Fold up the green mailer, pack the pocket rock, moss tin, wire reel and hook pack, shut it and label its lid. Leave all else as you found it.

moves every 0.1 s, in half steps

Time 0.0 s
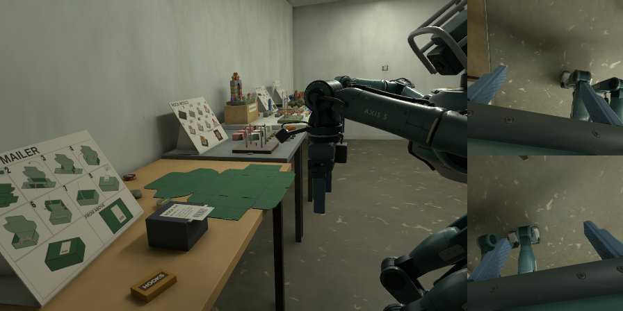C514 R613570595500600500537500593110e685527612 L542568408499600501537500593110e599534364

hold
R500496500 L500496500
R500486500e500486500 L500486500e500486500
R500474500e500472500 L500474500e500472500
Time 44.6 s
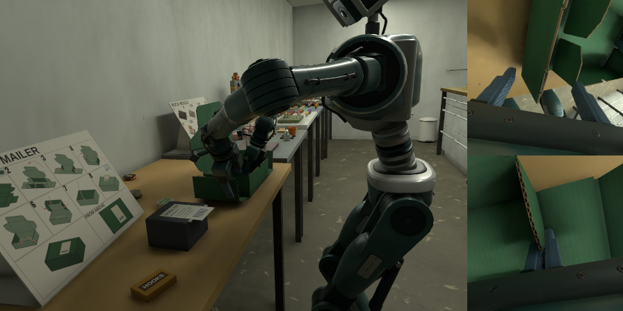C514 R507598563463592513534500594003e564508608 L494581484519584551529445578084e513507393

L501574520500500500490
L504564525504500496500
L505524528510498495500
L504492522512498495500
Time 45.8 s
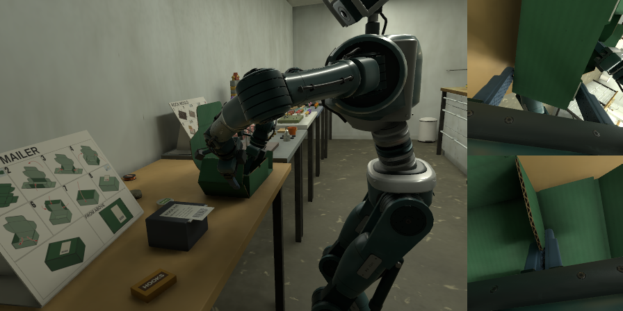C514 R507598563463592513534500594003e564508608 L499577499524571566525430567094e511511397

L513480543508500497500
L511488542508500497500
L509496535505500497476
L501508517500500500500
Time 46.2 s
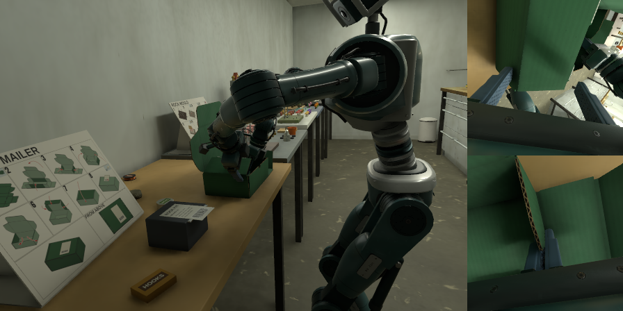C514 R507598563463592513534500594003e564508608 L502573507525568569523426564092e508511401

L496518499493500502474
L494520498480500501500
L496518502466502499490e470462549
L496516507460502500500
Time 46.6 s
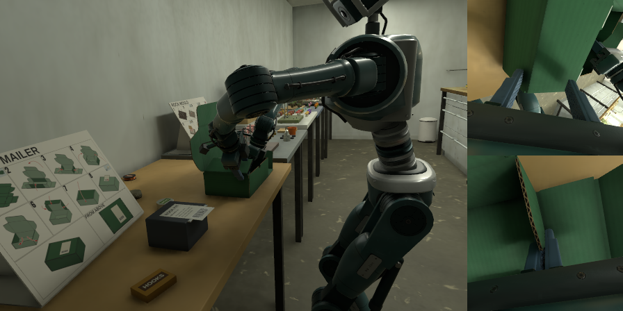C514 R507598563463592513534500594003e564508608 L502576506525577559524436573064e505508406

L495516506459502498500
L496516504459504498500
L495516503459504501496
L496518502459506501500
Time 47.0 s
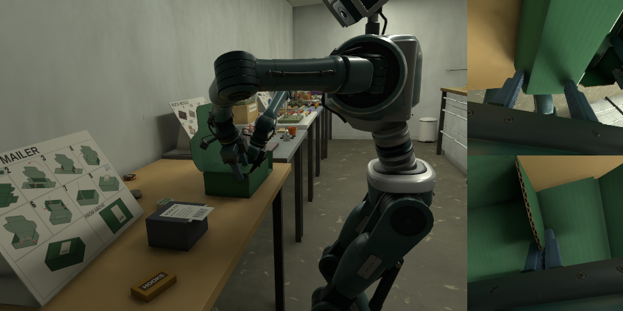C514 R507598563463592513534500594003e564508608 L502579507526590533526460588060e499501421

L496520502460506500500
L497522500459508498500e487486587
L496522499459508498492e491490588
L496526499461508495500e496502580
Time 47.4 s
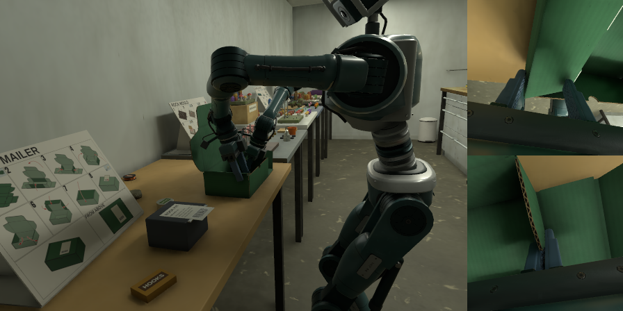C514 R507598563463592513534500594003e564508608 L502583507528596504531487594053e496498438

L496534496468508491485
L495538490478506486500
L495538490491502484490
L495536490496500489490
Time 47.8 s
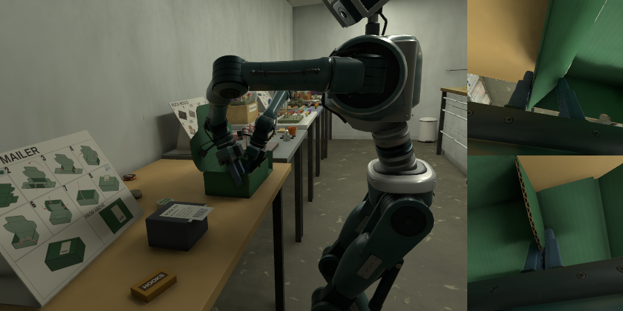C514 R507599563463592513534500594003e564508608 L501589505536592486534500594035e496503448

L494530486500500494479
L492526485
L492530482500500500490
L495536488500498500491
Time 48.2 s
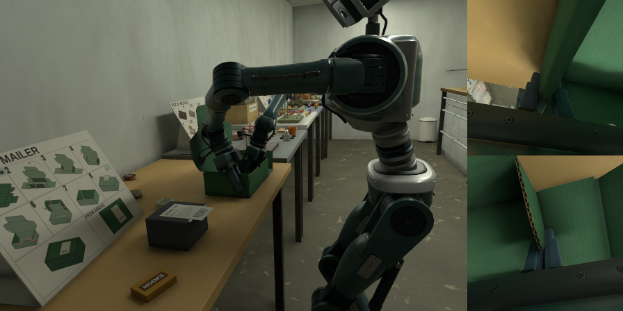C514 R507599563463592513534500594003e564508608 L500592503538591486535499594016e496506447

L495540490499498501491
L494536492
L497542495
L497540495
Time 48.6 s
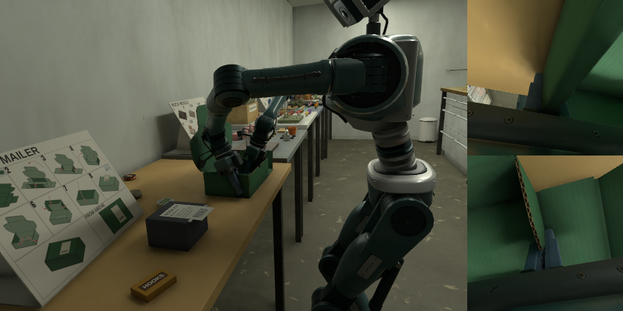C514 R507599563463592513534500594003e564508607 L500595502536592487535500594009e496507447

L500538494497498495504
L500538494
L500538494497498492509
L501536493e502522510
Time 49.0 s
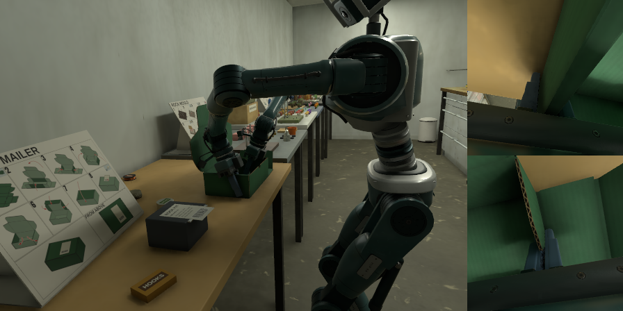C514 R507599563463592513534500594003e564509607 L499597503533594489535499594020e496508446

L502538491e502524515
hold
hold
hold
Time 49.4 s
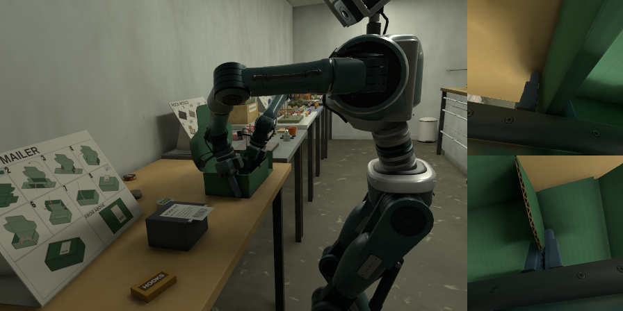C514 R507599563463592513534500594003e564508607 L499597503530595490534499594020e496506446

R495520503500500500510 L506522490
R492510503500500500515 L506512490
L506512490
hold
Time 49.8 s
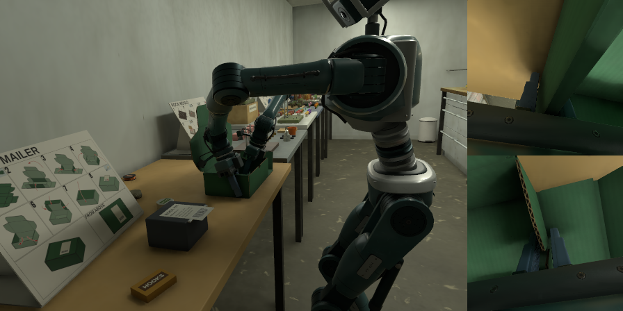C514 R506598563464592513534500594017e564508608 L499597502533594489534499594020e496506446

hold
R495504503500500500540
R497474503500500500540
R500438503500500500540
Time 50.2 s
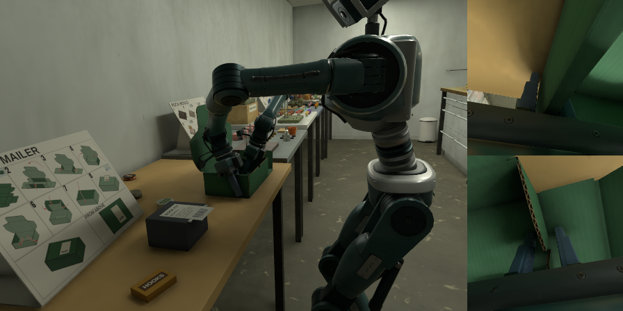C514 R506597563463592513534500594035e564507608 L500596502534593488535500594020e496506446

R500400500500500500540
R507390501497498497540e529428518
R540408512476496484500
R575444527453492472500
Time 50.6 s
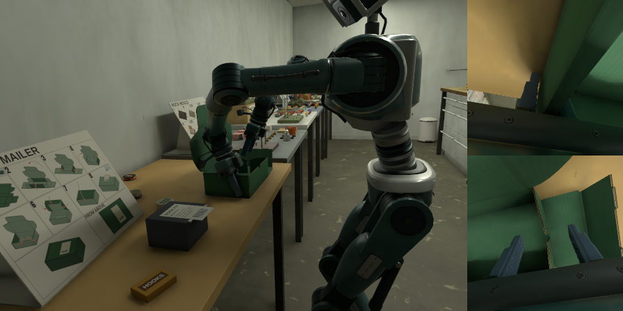C514 R510576564467594507533505594071e573494613 L499596502534593488535500594020e496506447

R596476542436490467500
R600494553429490472500
R578506566434492487500
R548514572445494502500
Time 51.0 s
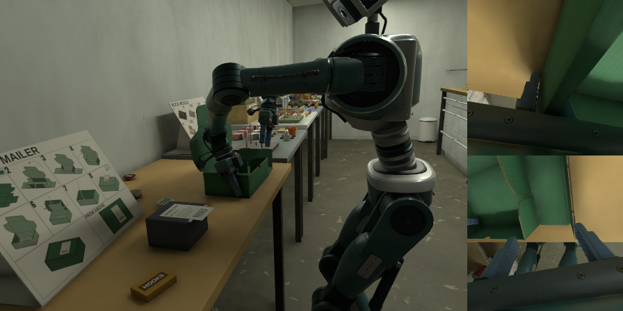C514 R529572575484591462530542586084e603501626 L500596502534593488535500594020e496506447

R517532539468498506500
R497548495489500504500
R487550472
R489542477
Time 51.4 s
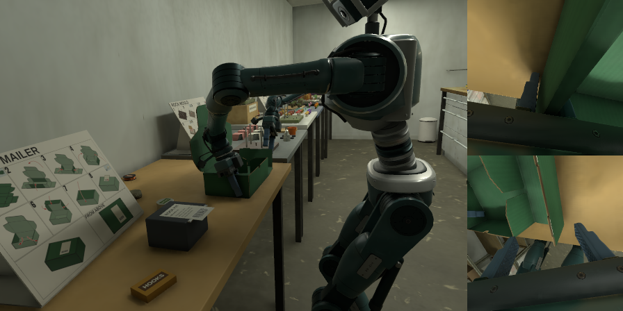C514 R531580577481584449528555579084e608506626 L499596502534593488535500594020e496506447

R492524488
hold
hold
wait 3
R496504502
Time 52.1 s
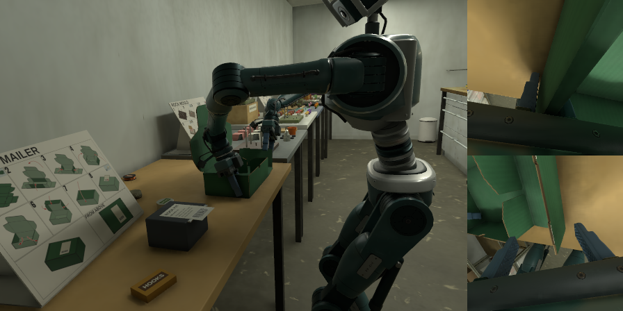C514 R530583576481584449528554579084e606507626 L499596502534593488535500594020e496506447

hold
R494504500
hold
hold
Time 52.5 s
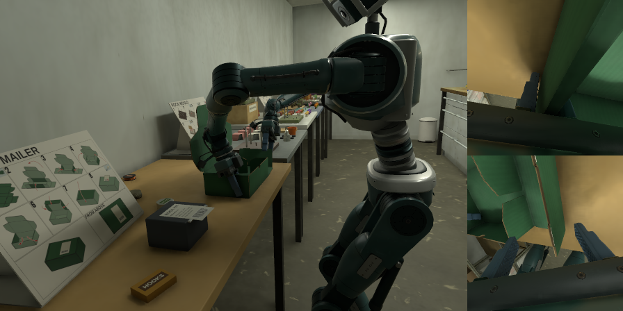C514 R530583576481584449528554579084e605507626 L499596502534593488535500594020e496506447

R489544482499502499496e470512495
R482578466499502499490e450524490
R483564461494502500500e460524491
R485524468490502505500
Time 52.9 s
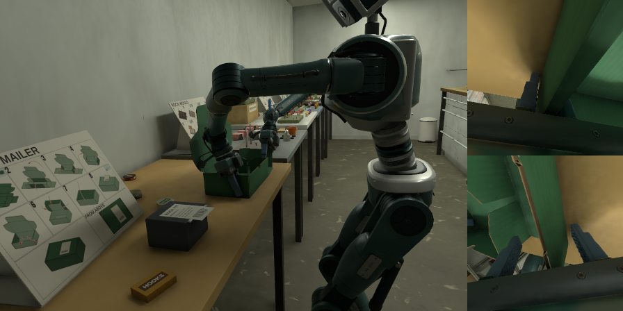C514 R528593570481583447529556578074e598511625 L500596502534593488535500594020e496506447

R489492479488500505500
R492476482485498505514
R489460482483500507500
R489454477485500505516 L504518493
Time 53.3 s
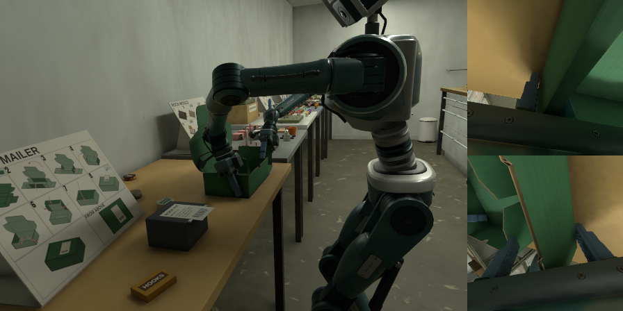C514 R526589567478577440527564572087e600512625 L499596502534593488535500594020e496506447

R488456474488500505500
R488460471489500504500
R485464465492500503500
R483468461493498502500
